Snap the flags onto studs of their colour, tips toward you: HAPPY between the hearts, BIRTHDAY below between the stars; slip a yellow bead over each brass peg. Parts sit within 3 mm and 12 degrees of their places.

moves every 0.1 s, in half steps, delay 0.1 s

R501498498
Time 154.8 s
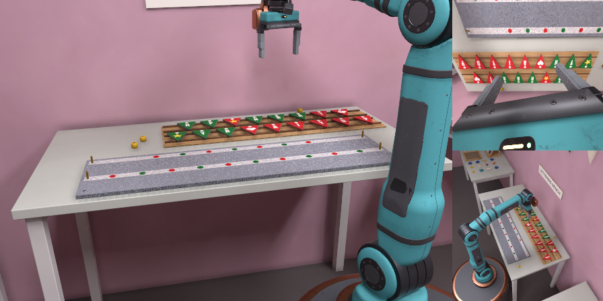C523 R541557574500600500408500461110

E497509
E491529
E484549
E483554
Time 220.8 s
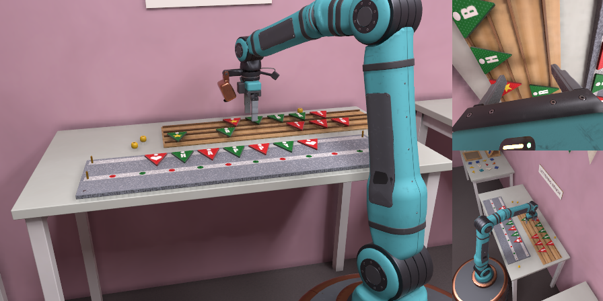C523 R517614600501600499517499402093

R434512566
R460510542
hold
hold
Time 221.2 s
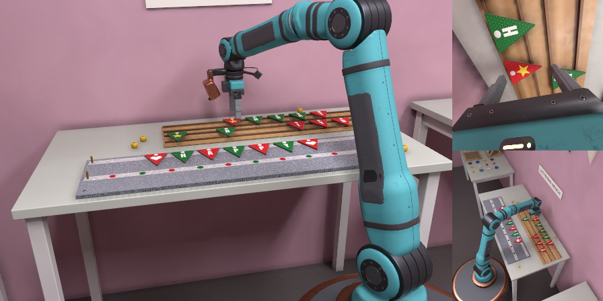C523 R506616611501600500516500401093

hold
hold
R500516500
R500534498500498502500
R500542498
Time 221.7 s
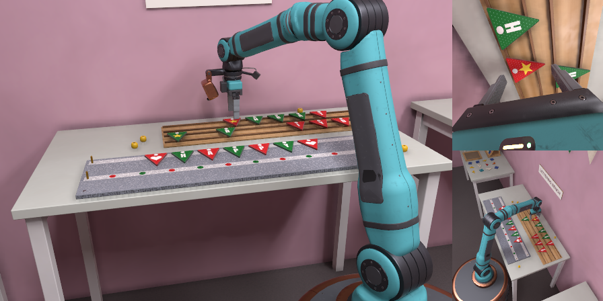C523 R506616611500600500516500401093

R502538498
R502522498
R502510498
hold
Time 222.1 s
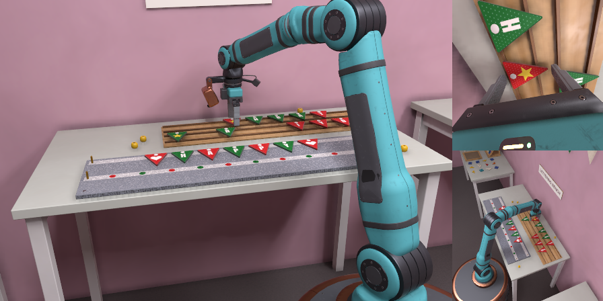C523 R506623611500600500517500402093

R502498498500500500460
R502498498500500500460
R502498498500500500460
R500498500500500500490
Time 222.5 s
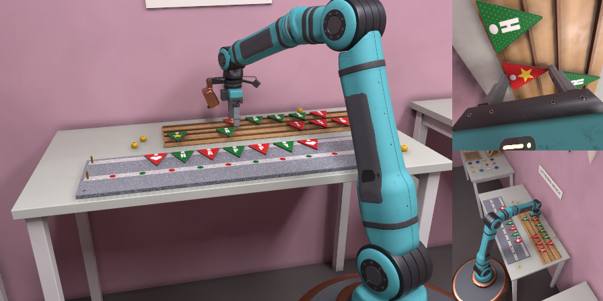C523 R506623611500600500517500402082

R500494500500500500490
R500478498500500500490
R495458491
R478446466
R454446437
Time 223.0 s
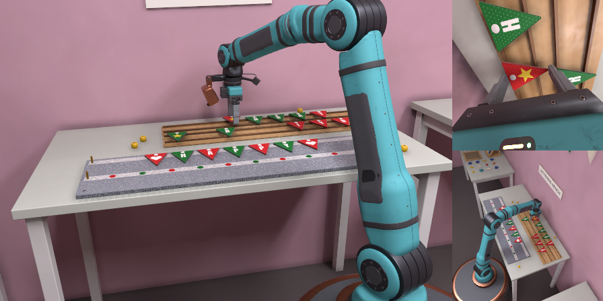C523 R505619610500600500517500401082

R435460409
R423476393
R418488386500500500500
R417496384
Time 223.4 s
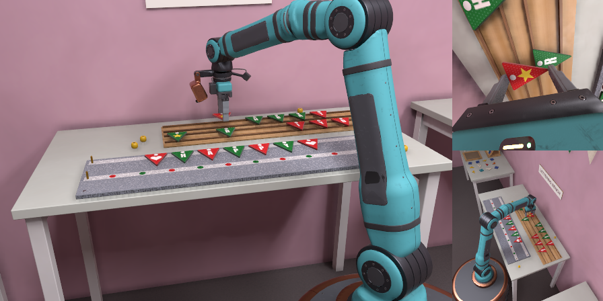C523 R493614594500600500517500401082

R417498384
R417498384
R417498384
R417498384
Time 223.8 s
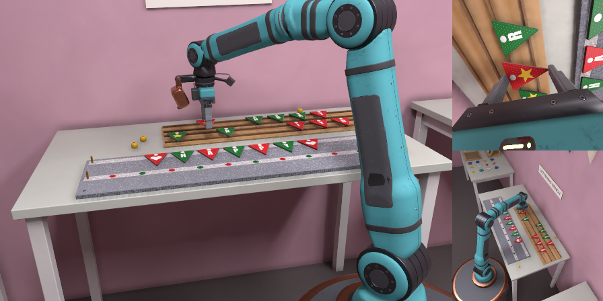C523 R479614575501600501517500402082

R417496384
R419496384
R419498384
R419498384
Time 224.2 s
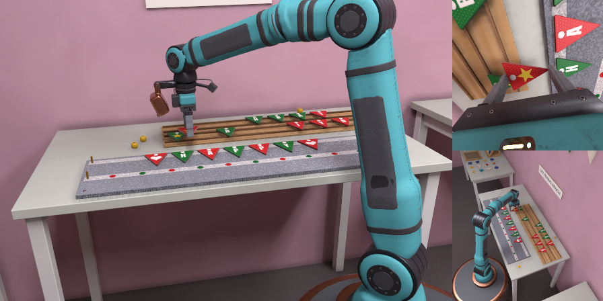C523 R465614557500600501517500401082

R417498384
R417498384
R417498384
R417498384
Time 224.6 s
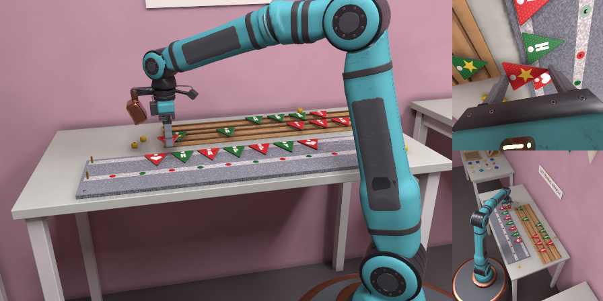C523 R453614540500600500517500402082

R417496384
R417496384
R417498384
R417498384
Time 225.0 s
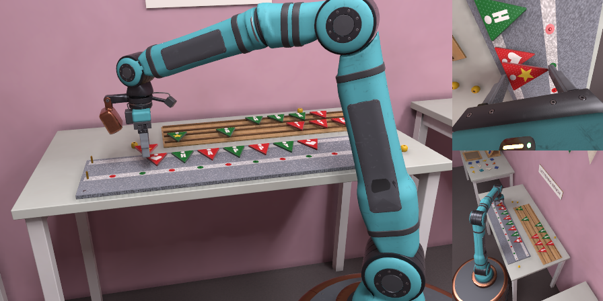C523 R439614521501600500517500401082

R418502386
R422508391
R438518412
R456526438
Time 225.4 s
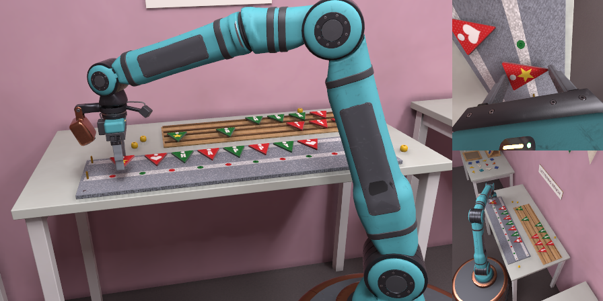C523 R425615503500600500517500401082

R478522466
R491512484
hold
hold
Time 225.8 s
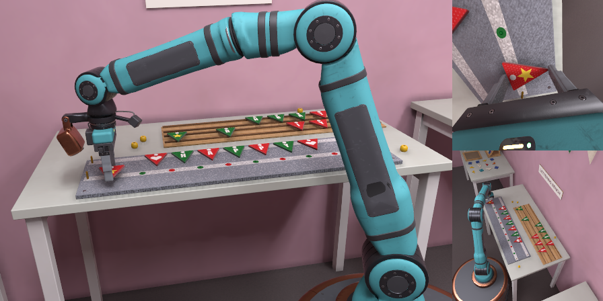C523 R421619497500600500517500401082

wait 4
R504496499
hold
hold
hold
R502508500
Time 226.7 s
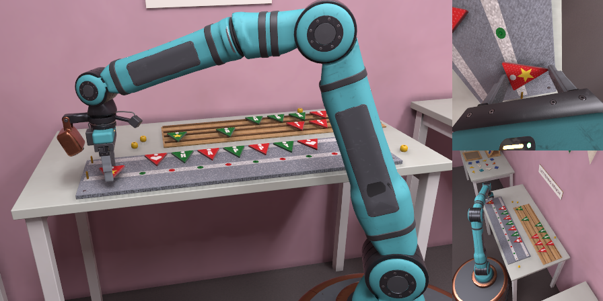C523 R421619497500600500517500401082

R502518500
R500524500
R500524498
R502526498498500500500
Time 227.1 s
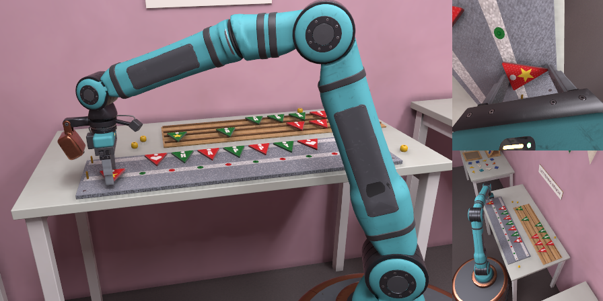C523 R421622497500600500517500401082

R502528498496500499500
hold
hold
R502508498498500500500
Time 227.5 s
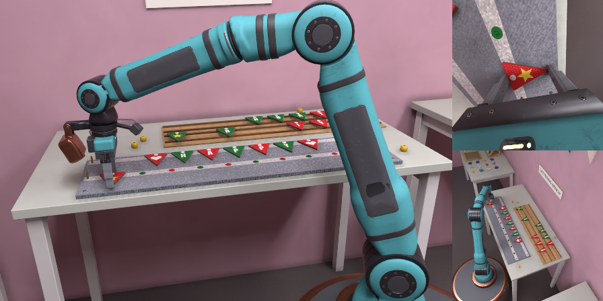C523 R421624497500600499517499402082

R502496498502500500500
R502494498
hold
hold
R502494500502500500511
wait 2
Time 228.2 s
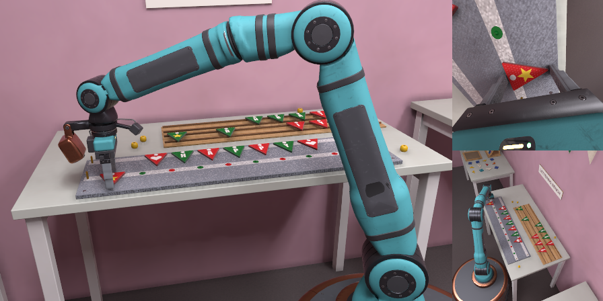C523 R421624497500600500517500402093

hold
R502492498
R504476501
R511456506
R535446531
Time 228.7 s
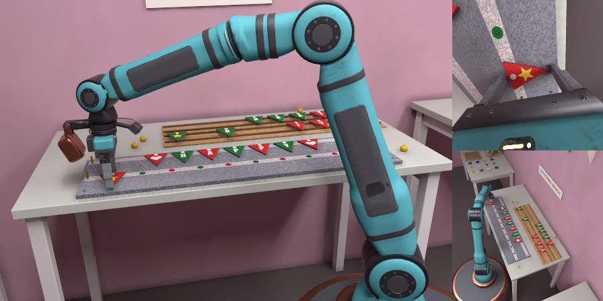C523 R421623497500600500517500402093

R563446556
R589462581
R603478595
R608490600
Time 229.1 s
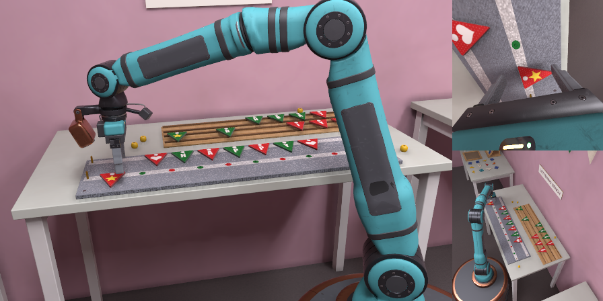C523 R429615504500600500517500402093

R610496603
R610496601
R610496603
R610496603
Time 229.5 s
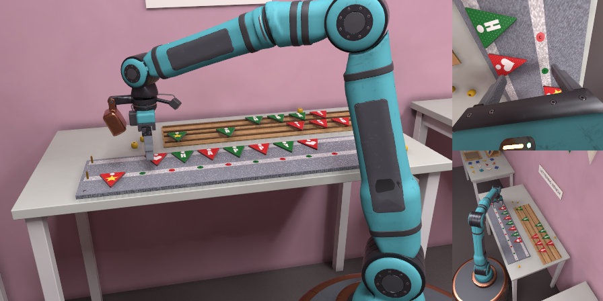C523 R448614523499600500517500402093

R612498603
R612496603
R612498603
R612496603502498498500
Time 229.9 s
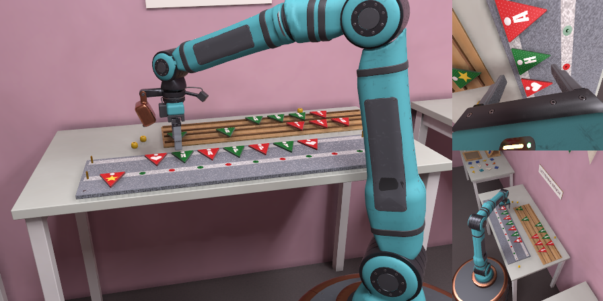C523 R466614540499600500517500402093

R612498603
R612498603
R611496604
R611496604
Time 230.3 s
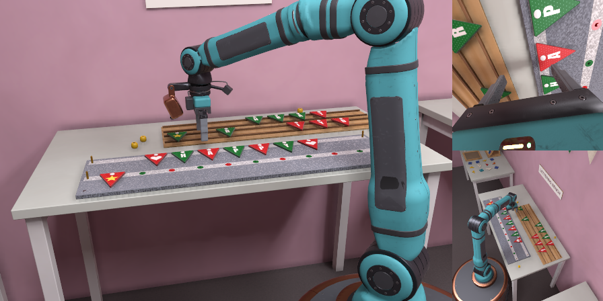C523 R482614555500600500518500402093

R611496604500500500500
R611498604
R611498604
R611498604
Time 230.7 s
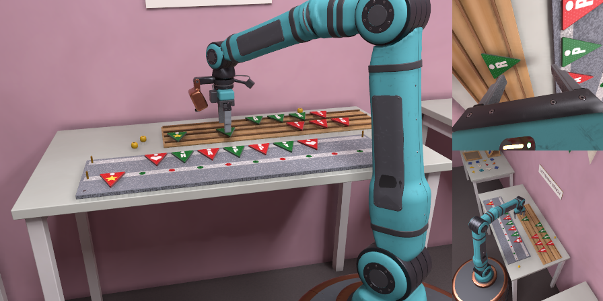C523 R500614572500600500518500402093

R611496604
R611496606
R611498606
R611498604
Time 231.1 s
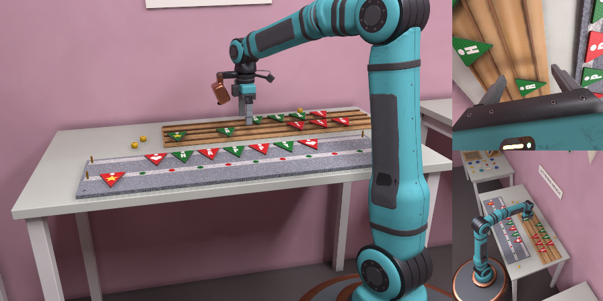C523 R517613589499600499518500402093

R611498604
R609498603502498498500
R605502601
R590508586
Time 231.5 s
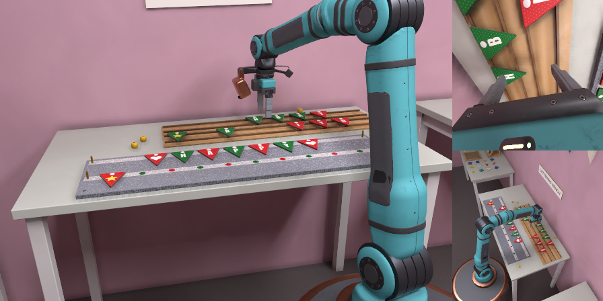C523 R535614606499600500518500402093

R569512564
R541510539
hold
R507500505
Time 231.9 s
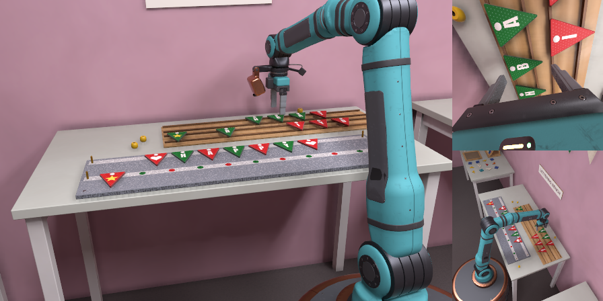C523 R548615618500600500519500402093

hold
hold
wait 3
R496498497
hold
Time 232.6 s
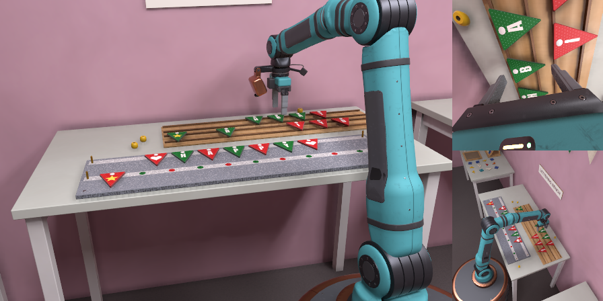C523 R549616619500600500519500402093

hold
hold
hold
R500516498
R500534498
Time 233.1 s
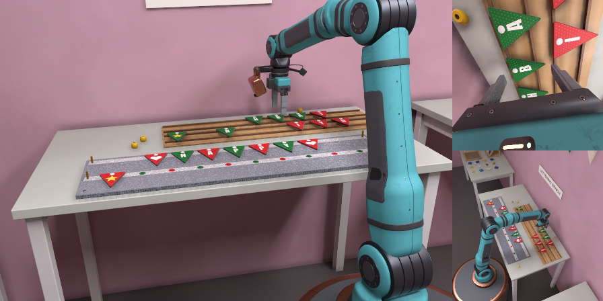C523 R548616619500600500519500402093

R500542498
R500538498
R500522498
hold
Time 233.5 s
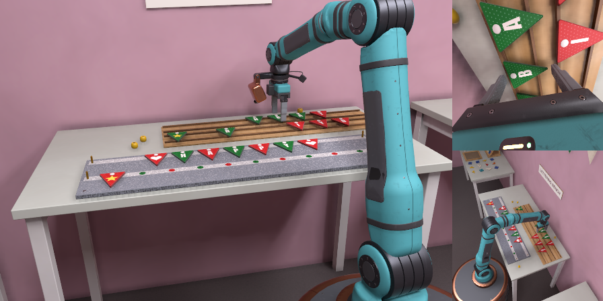C523 R548622619500600500519500402093

hold
R500498498500500500460
R500498498500500500460
R500498498500500500460
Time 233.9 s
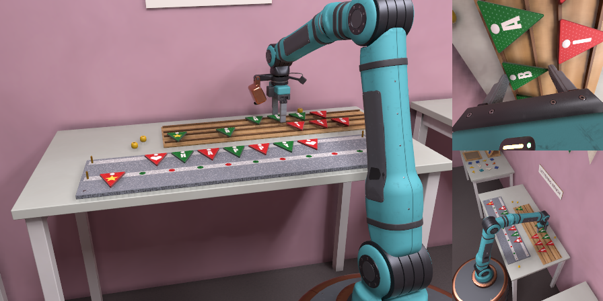C523 R548623619500600500519500402082

R500498498500500500490
R500494498500500500490
R499478496500500500490
R494458491
R472446466
R447446439
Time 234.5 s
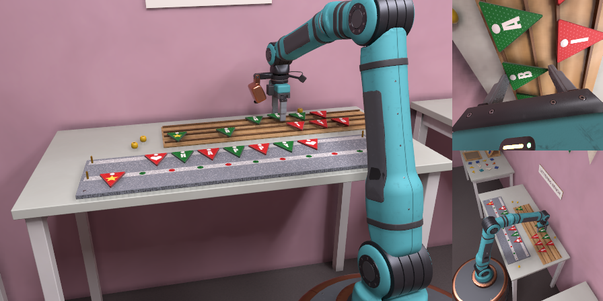C523 R548620618500600500519500402082

R423460414
R407476399
R403490392
R401496389
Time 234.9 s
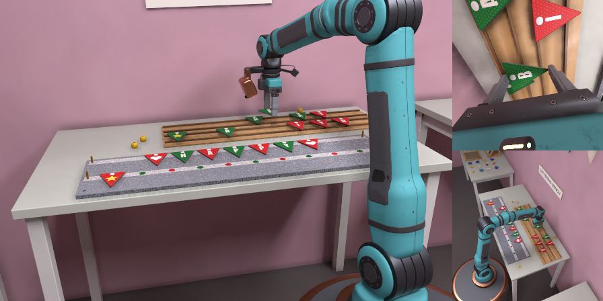C523 R535614605501600500519500402082

R402498387
R402498387
R402498387
R401498389
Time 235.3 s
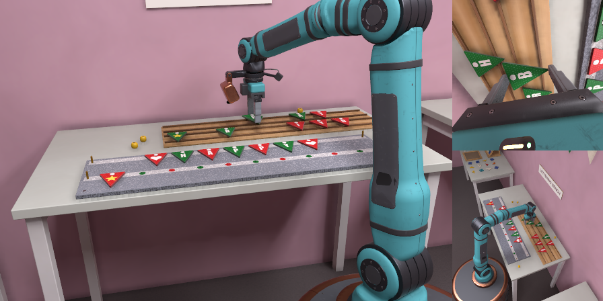C523 R521614589501600501519500402082

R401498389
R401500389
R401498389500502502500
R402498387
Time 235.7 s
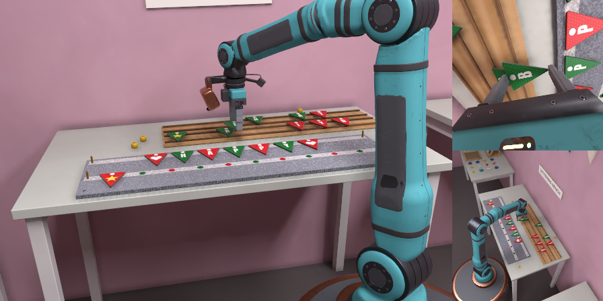C523 R503614569501600501519500402082

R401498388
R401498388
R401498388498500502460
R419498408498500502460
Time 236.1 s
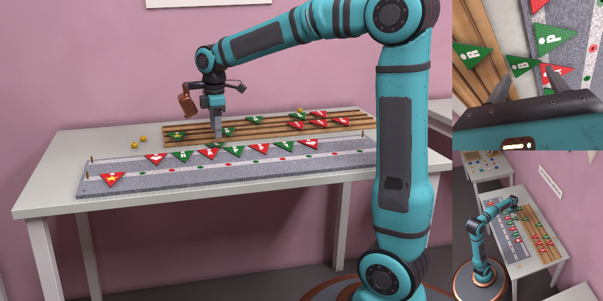C523 R486614551500600501518501402072

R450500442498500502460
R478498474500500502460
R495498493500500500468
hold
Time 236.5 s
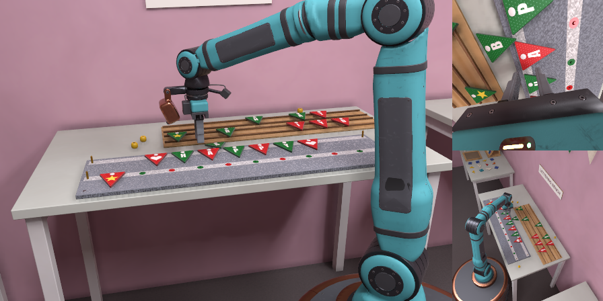C523 R478614541500600500518500402026

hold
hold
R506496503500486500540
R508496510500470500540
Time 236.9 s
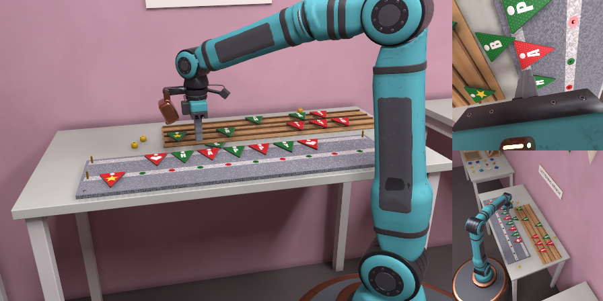C523 R478614541501600500518500402000

R513498519500458500540
R516498525500454500540
R517498531499452502527
R519496533499452502500
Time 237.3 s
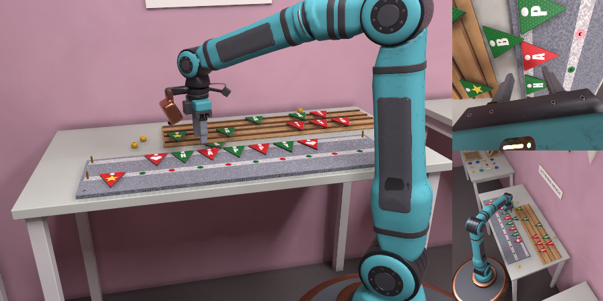C523 R479614544501600501537500407068

R519496534500452500500
R521498532500452500500
R521498533500452500500
R522498534500452500500
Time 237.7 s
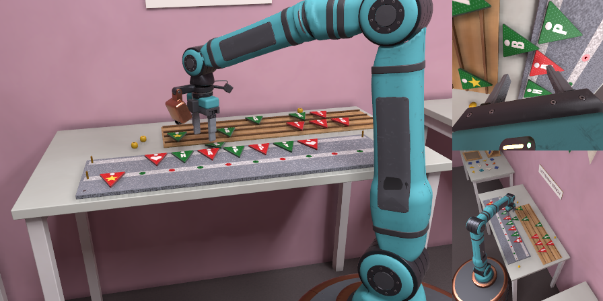C523 R482614549500600500561500421075

R521498534500452500500
R520498534500452500500
R520500533500452500500
R520502533500452500500
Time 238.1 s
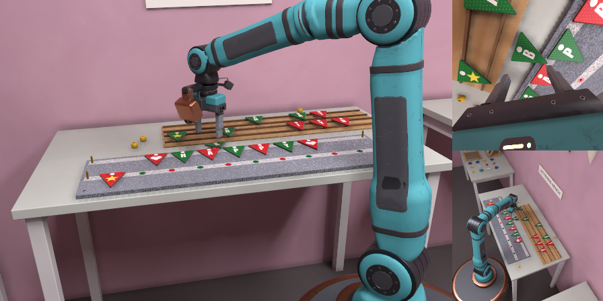C523 R485614555500600500580500440075

R521506532500452500500
R519508531500452500500
R515510524500452500500
R510510515500456500500
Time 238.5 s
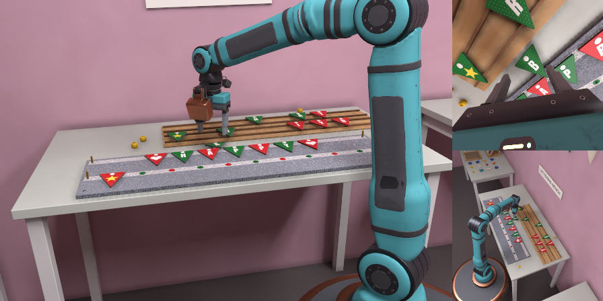C523 R488615560500600500593500464075

R506508506500468500500
hold
hold
hold
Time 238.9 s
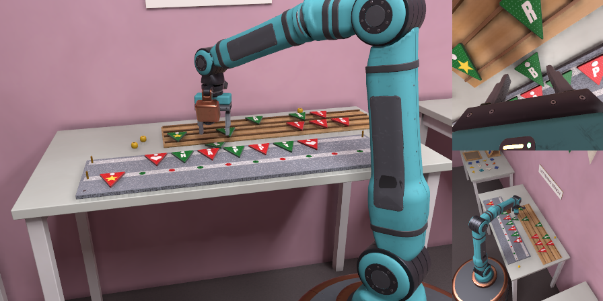C523 R489617562500600500599500484075

R502496500
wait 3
R504496499
R506496499
hold
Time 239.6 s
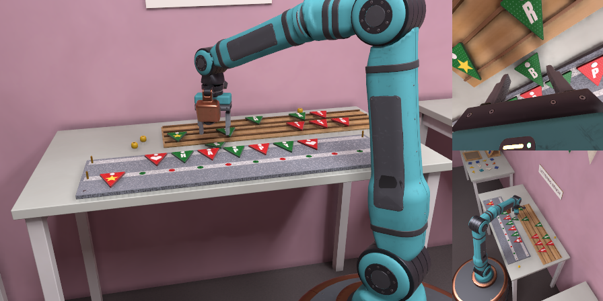C523 R489617563500600500599500485075

R504498499
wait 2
R500504502491500497500
R498510502481500495500
R497518505472498492500
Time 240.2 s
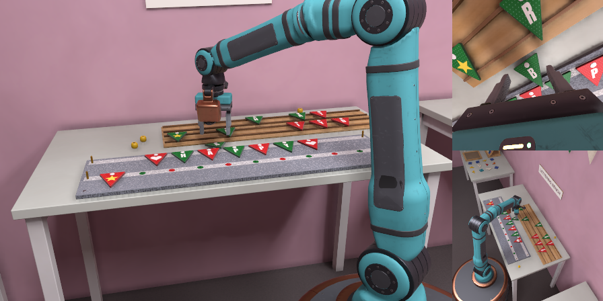C523 R489617563500600499599500485075

R495522507470498492500
R498524502477498495500
R502526498
R503528493
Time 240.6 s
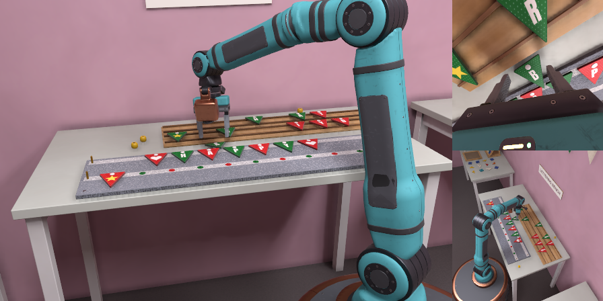C523 R488621564504599484599493486075

R503528494
hold
R502510498
hold
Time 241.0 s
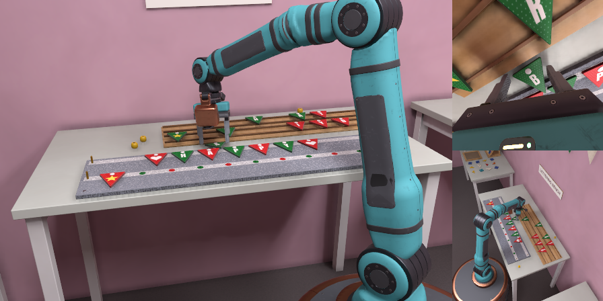C523 R489625563505598482599493486075

R502498498500500500460
R502498498500500500460
R502496500500500500460
R502496500500500500490
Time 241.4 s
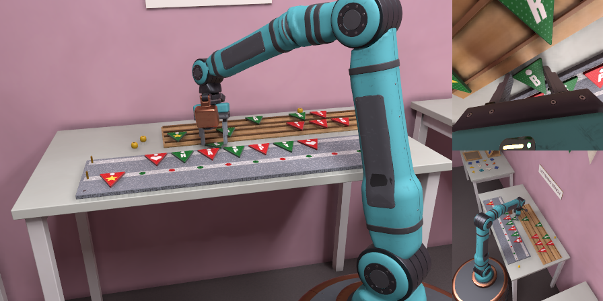C523 R489626563505598482599493486063

R502494500500500500490
R502478500500500500490
R496458499502502500500
R470438500504506501500
R440432502506512501500
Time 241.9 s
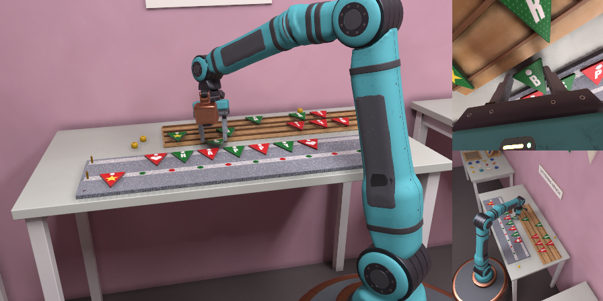C523 R488622563505598482599493486063

R404446506509516503500
R382466508511520502500
R369484507511520502500
R364492508511520504500
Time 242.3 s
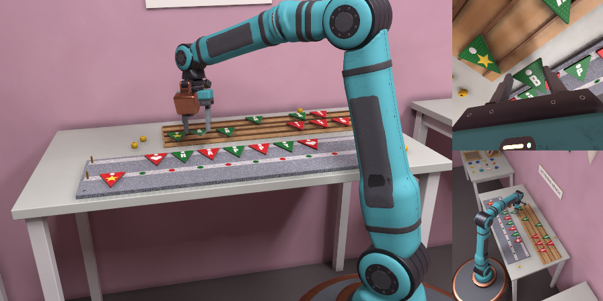C523 R470614564503599487597494475063

R362496509511520503500
R363500509513520502500
R364510508513520502500
R373520507511518502500
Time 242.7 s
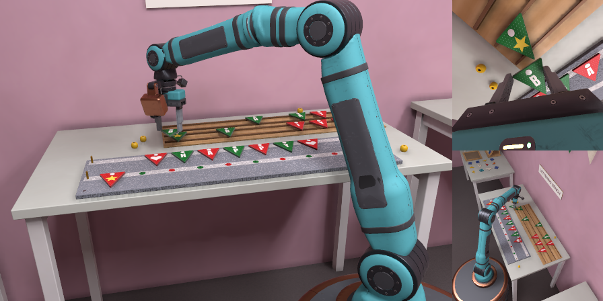C523 R450614565501600493594496465063

R403534505511518502500
R439544504510518502500
R472546502507514501500
R492544502
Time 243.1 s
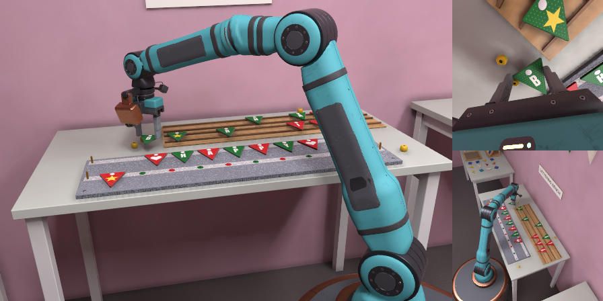C523 R434620566500600499590499455063

R498536501503502501500
R500526500
hold
R504504498
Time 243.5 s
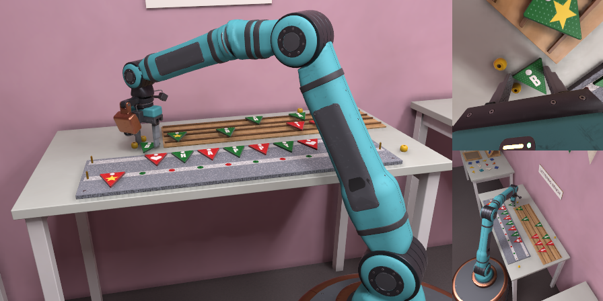C523 R433626567500600500589500454063

hold
hold
R502498499500500500511
hold
R502498499
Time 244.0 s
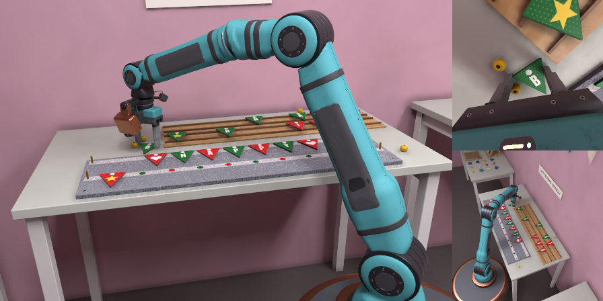C523 R433627567500600500589500454073

hold
R502494499
R502490499
R502486499500508500500
R504480498500522500500
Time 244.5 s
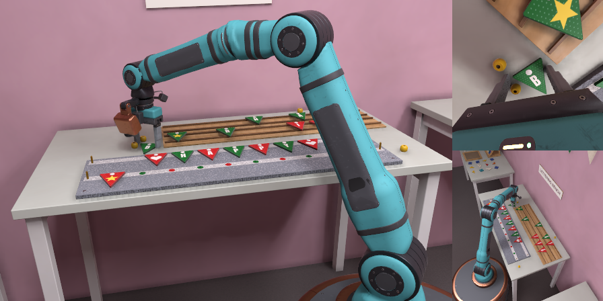C523 R433626567500600500589500454074

R504474498500534500519
R503472498500542500500
R502470499500544500500
R502470499500546500500
